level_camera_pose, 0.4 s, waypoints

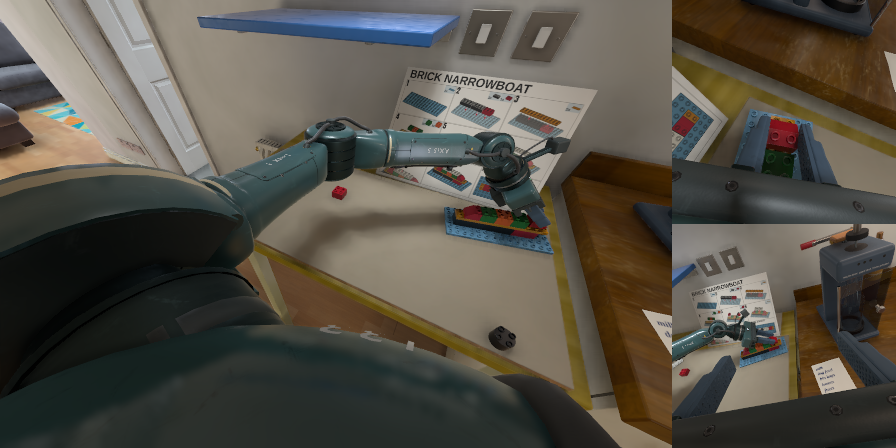R 415 34 -21, 32 38 87, 93 5 -37, 110. L 444 344 349, 75 63 -20, -27 0 -96, 30. Base. Head 41 47. Camera 421, 0 73 68, 100 0 0
R604508245532538587593505463110 L611586337575563480473500404030 B500500500 E500500

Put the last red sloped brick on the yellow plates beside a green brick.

L610587337575562479473500404000 E499500
